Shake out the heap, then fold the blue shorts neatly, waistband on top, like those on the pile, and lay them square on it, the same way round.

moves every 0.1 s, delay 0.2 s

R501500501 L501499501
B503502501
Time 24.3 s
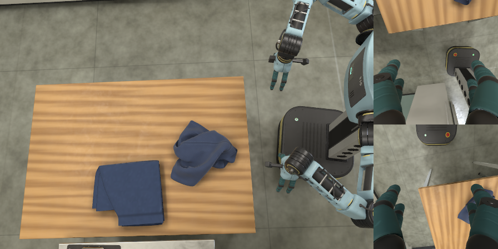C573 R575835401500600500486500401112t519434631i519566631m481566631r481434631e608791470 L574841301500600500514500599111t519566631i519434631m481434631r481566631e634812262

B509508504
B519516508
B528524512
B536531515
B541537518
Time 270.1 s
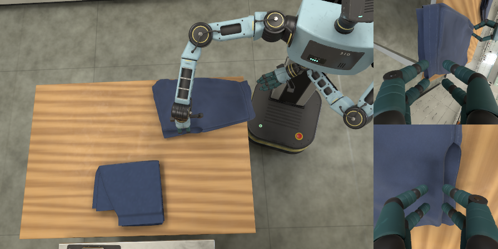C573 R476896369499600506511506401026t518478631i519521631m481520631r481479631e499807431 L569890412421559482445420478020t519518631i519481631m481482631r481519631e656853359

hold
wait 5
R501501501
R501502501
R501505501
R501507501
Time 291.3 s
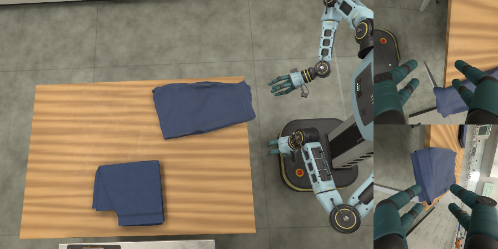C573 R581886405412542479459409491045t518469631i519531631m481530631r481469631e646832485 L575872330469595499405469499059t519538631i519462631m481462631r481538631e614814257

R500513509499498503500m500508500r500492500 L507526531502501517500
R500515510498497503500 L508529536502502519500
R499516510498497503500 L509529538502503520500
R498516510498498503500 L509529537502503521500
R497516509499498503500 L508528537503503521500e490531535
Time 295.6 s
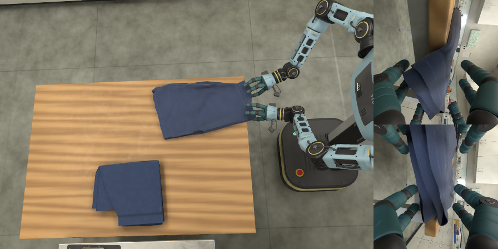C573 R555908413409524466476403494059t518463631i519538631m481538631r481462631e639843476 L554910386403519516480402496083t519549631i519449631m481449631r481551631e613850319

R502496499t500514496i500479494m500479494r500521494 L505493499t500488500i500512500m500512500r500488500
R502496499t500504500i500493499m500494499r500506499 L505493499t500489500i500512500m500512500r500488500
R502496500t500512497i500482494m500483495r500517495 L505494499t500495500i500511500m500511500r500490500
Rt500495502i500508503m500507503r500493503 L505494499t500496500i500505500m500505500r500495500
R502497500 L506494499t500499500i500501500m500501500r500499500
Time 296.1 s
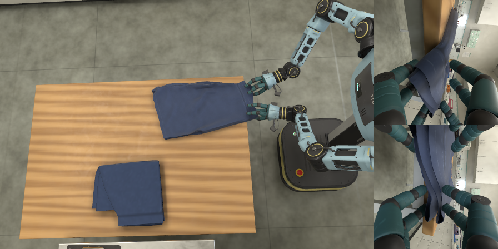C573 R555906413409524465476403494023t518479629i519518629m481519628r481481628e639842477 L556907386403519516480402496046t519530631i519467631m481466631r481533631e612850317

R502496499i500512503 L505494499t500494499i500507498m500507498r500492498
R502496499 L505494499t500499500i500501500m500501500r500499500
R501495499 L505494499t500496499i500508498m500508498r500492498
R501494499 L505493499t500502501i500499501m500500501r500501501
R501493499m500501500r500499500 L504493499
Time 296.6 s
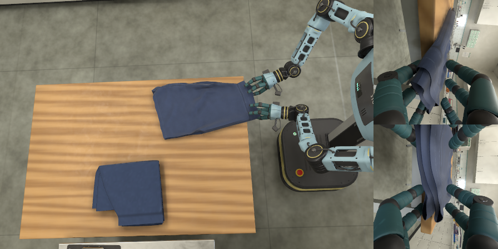C573 R556905413409524466476403494036t518474631i519526631m481525631r481475631e640841478 L558905386403519516480402496033t519524631i519474631m481474631r481525630e611849316

R501492499 L504493498m500498501r500503501
R501492499 L504493498t500501500i500499500m500499500
R501492499 L503493498
R501492498e497495502 L503493499
R500492498 L502493499
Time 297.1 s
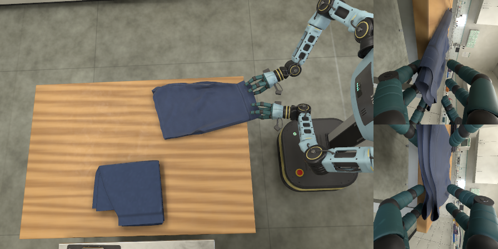C573 R556902413409524466476403494036t518474631i519526631m481526631r481474631e640840479 L559902386403519516480402496035t519526631i519474631m481474631r481525631e610848314

R500493498 L502493499
R500493499 L501493498
R500492499 L501492498
R499492499 L501491498
L500493498
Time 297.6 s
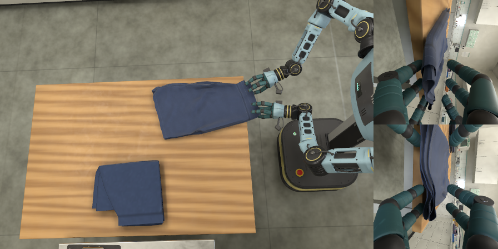C573 R555900412409524465476403494036t518474631i519526631m481526631r481474631e639838480 L559900385403519516480402496035t519526631i519474631m481474631r481526631e609847313

hold
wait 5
R501499498
hold
hold
hold
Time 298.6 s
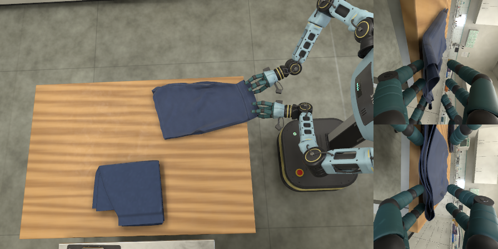C573 R555898412409524465476403494036t518474631i519526631m481526631r481474631e640837480 L559898385403519516480402496035t519526631i519474631m481474631r481526631e608846312

R499498499500500499500 L500498499501500499500
R496498499501500497500 L499498499501500497500
R492497498502500494500 L497497498502500494500
R489497498502500492500 L496497498502500492500
R488496497502500491500 L495497498502500491500
R488496497503500491500 L495497498502500491500
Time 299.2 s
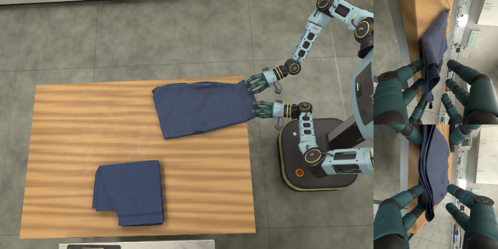C573 R554897412410527466473404494036t518474631i519526631m481526631r481474631e639837481 L559897385404522516477403495035t519526631i519474631m481474631r481526631e608846311

R491496497502500492500 L496497498502500492500
R493497498502500494500 L497498498502500494500
hold
hold
hold
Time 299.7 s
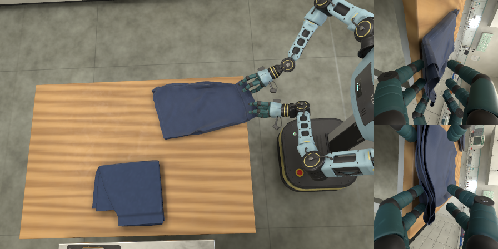C573 R549896411414539467462408491036t518474631i519526631m481526631r481474631e636834481 L557897385407534517465407493035t519526631i519474631m481474631r481526631e606844307

hold
R501501499t500505500i500495500m500495500r500505500 L501500499t500495500i500505500m500505500r500495500
R501502499 L501501499
Rt500505500m500495500r500505500 Lt500495500i500505500m500505500r500495500
Rt500505500i500495500m500495500r500505500 Lt500495500i500505500m500505500r500495500
Rt500505500m500495500r500505500 Lt500495500i500505500m500505500r500495500
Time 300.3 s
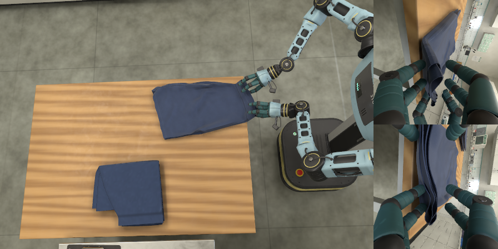C573 R548897411415540467461408491030t518477631i519523631m481523631r481477631e635834481 L556897384408535517464407492029t519522631i519477631m481477631r481523631e605843307

Rt500505500i500496500m500495500r500505500 Lt500495500i500505500m500505500r500495500
Rt500505500i500495500m500495500r500505500 Lt500495500i500505500m500505500r500495500
Rt500505500m500495500r500505500 Lt500495500i500505500m500505500r500495500
Rt500505500i500496500m500495500r500505500 Lt500495500i500505500m500505500r500495500
Rt500505500i500495500m500494500r500506500 Lt500494500i500505500m500505500r500495500
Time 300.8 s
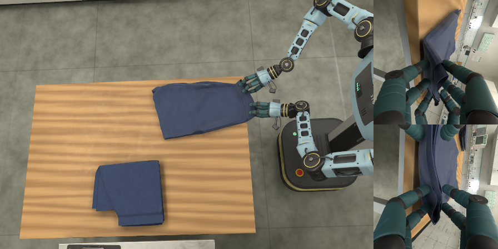C573 R548897411415540467461408491018t518484631i519518631m481517631r481483631e635834481 L556897385408534517464407492016t519516631i519483631m481483631r481516631e606844307

Rt500505500m500494500r500506500 Lt500494500i500505500m500505500r500495500
Rt500505500i500495500m500494500r500506500 Lt500494500i500506500m500505500r500495500
Rt500506500i500495500m500494499r500507499 Lt500494500i500507500m500506500r500495500
Rt500506499i500495500m500493499r500508499 Lt500493499i500508499m500507499r500494500
Rt500507499i500494499m500492499r500509498 Lt500497498i500504498m500508498r500493499
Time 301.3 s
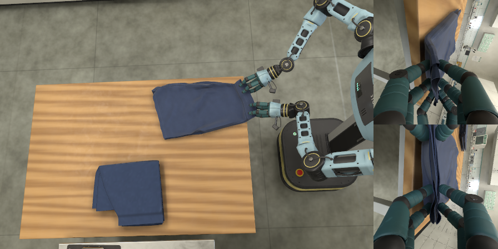C573 R548897411415540467461408491005t518491632i519512631m481510632r481489632e635834481 L556897385408534517464407492004t519508632i519487632m481489632r481510632e606844307

Rt500506497i500493497m500492497r500509496 Lt500498498m500505498r500492498
Rt500512494i500483492m500482491r500519491 Lt500490495i500515493m500513494r500488494
Rt500518490i500474486m500474485r500527484 Lt500484493i500524489m500522489r500480489
Rt500520490i500472485m500472484r500530483 Lt500479490i500531484m500530483r500474484
Li500530484
hold
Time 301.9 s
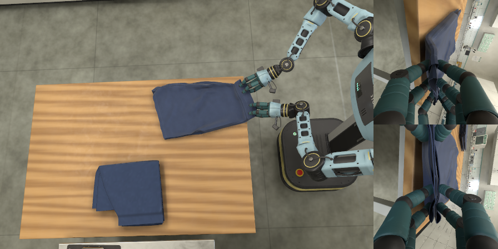C573 R548897411415540467461408491002t519493632i519511632m481508632r481490633e635834481 L556897385408535517464407492002t519506632i519488632m481489633r481508632e606844307

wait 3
R501496499501500497500 L501497499501501498500
R501493498501501494500 L501493498502501495500
R502487497502501491500 L502487497503501491500e492488488
R504483496503502488500 L503483496503501488500
R506480496504502486500 L504480496504502486500
R507479495504502485500 L505479495504502486500
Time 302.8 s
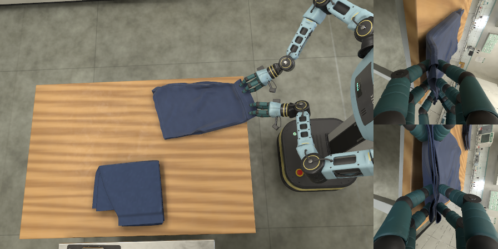C573 R549895411417546468454412490002t519493632i519511632m481508632r481491633e634832481 L557895384410541518457410491001t518506632i519488633m481489633r481508632e604842305

R508478495504502485500 L505478494504502486500
R509477494504502485500 L506477493504502485500
R510477494505502485500 L507476493504503485500
R510476493504502485500 L507476493504502485500
R510476492504502485500 L508476493504502486500
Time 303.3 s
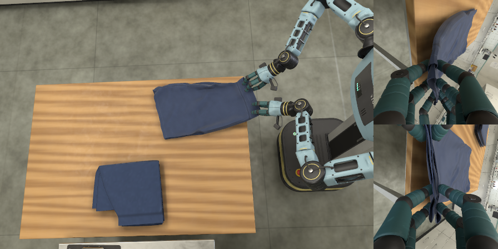C573 R551886409428564474436424488002t518493632i519511632m481508632r481491633e630823483 L559886382422558523439422488001t518506632i519488633m481489633r481507632e601835296

R510475492504502485500 L508475492504502486500
R512473491504502486500 L509473491504503486500
R513471490503503486500e484486494 L510471490504504486500
R514470489503504487500 L511470490503504487500m500529483
R515470489503504487500 L512470489502504488500
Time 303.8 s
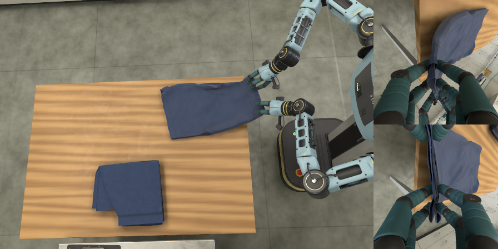C573 R556876406443579479421440487001t518493632i519511631m481508632r481490633e626818483 L562876379437572529423437487001t518505632i519488633m481489633r481507632e599828288

R516471489503504488500 L512471489502504488500
R517471489503503488500 L513472488502503488500
R518472488502503488500 L514472488503503488500
R518472488502504488500 L515473488502503488500
R519474488502504489500 L516474488502504489500
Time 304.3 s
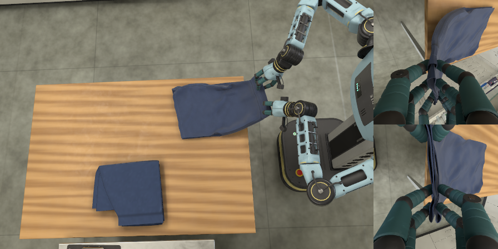C573 R563864402458589484411456489001t518493632i519510631m481508632r481490633e619813480 L567864374452581534413453490001t518505632i519488633m481489633r481507631e600821280

R520475488502504490500 L517476488501504490500
R522477488502504491500 L518477488501504491500
R522478489501504492500 L519479488501503492500
R519482491501503493500 L517483490501503493500
R514487493501502495500 L513488493501502494500
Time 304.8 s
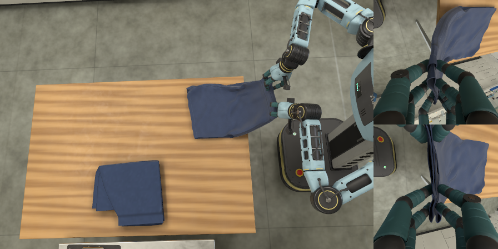C573 R571854397471595488405470493001t518493632i519510631m481508632r481490633e613810476 L574854369467586538406466494001t518505632i519488633m481488633r481506631e601815273

R509493496
R504496498500501499500
R502499500500501499500
hold
hold
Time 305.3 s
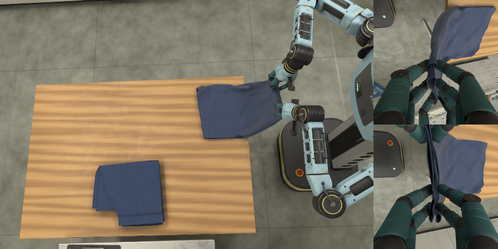C573 R575850395476596489403475496001t518493632i519510631m481508632r481490633e610808473 L578850367473588540404472496001t518505632i519488633m481488633r481506631e603813270

L502499499
R501499499
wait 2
R504497499 L504498500
R508496499500501499500 L507496499500501499500e500495499
R513493499500501497500 L511493499500502497500
R517491498500502496500i500474486 L514490498500502496500
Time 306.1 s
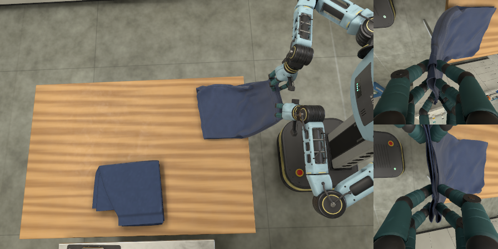C573 R576850394476597489403476496001t518493632i519510631m481508632r481490633e610808473 L578850367473588540404472496001t518505632i519488633m481488633r481506631e603813270

R518489498500502496500 L516489498500502496500
R518489498501502496500 L517489498500502496500
R516491498e497493497 L514492498
R512494499501501497500 L511494499500501497500
L507496499
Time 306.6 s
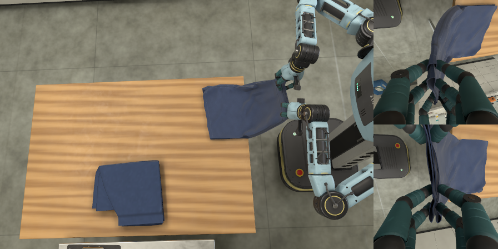C573 R582846394481598490402481499001t518493632i519510631m481508632r481490633e609807473 L584846366478589540403477499001t518505632i519488633m481488633r481506631e603811269

R504498500
hold
hold
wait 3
B501500500
B506501500
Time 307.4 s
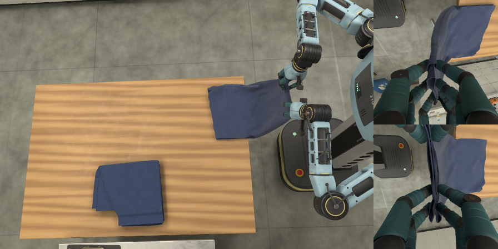C573 R585845393483598490401483499001t518493632i519510631m481508632r481490633e609805472 L586845366481590540402479499001t518505632i519488633m481488633r481506631e603810269

B514501500
B525502500
B535503500
B543504501
B548505501
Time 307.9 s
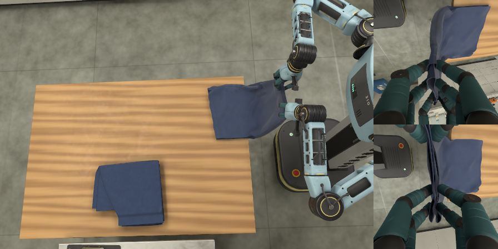C573 R578845393483598490402482499001t518493632i519510631m481508632r481490633e603805472 L579845365480590540402479499001t518505632i519488633m481488633r481506631e597810268

B552505500
B553505500
B552505501
B549505501
B544504500
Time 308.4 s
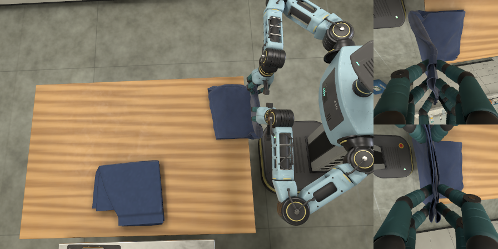C573 R550845389483598490401483499001t518493632i519510631m481508632r481490633e577805469 L552845362481590540402479499001t518505632i519488633m481488633r481506631e572810265

B537503500
B528502500
B518502500
hold
hold
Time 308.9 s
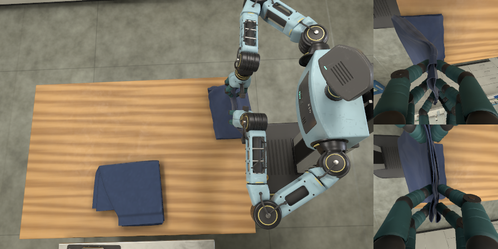C573 R530845387483598490401483499001t518493632i519510631m481508632r481490633e555805466 L532845359481590540402479499001t518505632i519488633m481488633r481506631e550810263

hold
hold
hold
hold
hold
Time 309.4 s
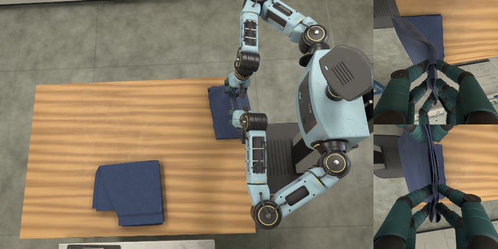C573 R530845387483598490402483499001t518493632i519510631m481508632r481490633e554805466 L532845359480590540402479499001t518505632i519488633m481488633r481506631e549810262

hold
hold
hold
hold
hold
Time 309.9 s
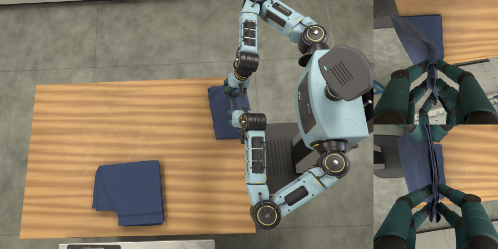C573 R530845387483598490401483499001t518493632i519510631m481508632r481490633e554805466 L532845359480590540402479499001t518505632i519488633m481488633r481506631e549810262

hold
hold
R499502499500500498500 L499502499500500498500
R495506498501499495500 L496506498501499495500
R490512497501499492500 L492512497501499492500
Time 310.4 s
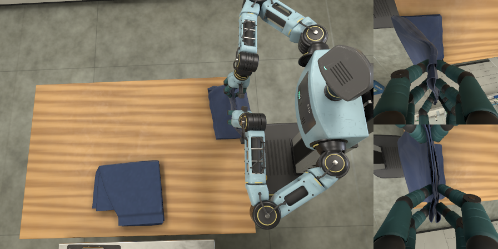C573 R530845387483598490401483499001t518493632i519510631m481508632r481490633e554805466 L531845359481590540402479499001t518505632i519488633m481488633r481506631e549810262

R486516496501498489500 L488516496501498489500
R485519496501498488500 L487519496502498487500
R484520496501498487500 L486520496502498487500
R485521496502498487500 L487521496502498487500
R485522495502498487500 L487522496501498487500
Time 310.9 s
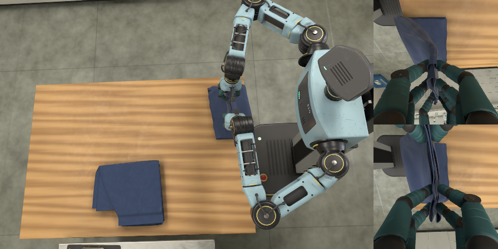C573 R525850386496599491400495497001t518493632i519510631m481508632r481490633e551808463 L528850358491591540400491497001t518505632i519488633m481488633r481506631e549813262

R485523496502498487500 L487524495502497487500
R485524496501498488500t500520489 L487524495502497487500
R485526496501498488500 L487526496502497488500
R484527496501498489500 L487526496502498488500
R485528496502498489500 L487528496502498489500
